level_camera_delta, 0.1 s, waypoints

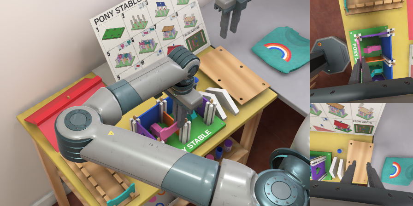R 256 995 1132, 0 100 0, 79 0 61, 37. L 71 1042 770, 0 100 0, -66 0 75, 4. Base. Camera 1908, 0 78 63, 100 0 0

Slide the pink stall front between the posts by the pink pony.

R500500500499501500501 L500577500500500500496 B500500500
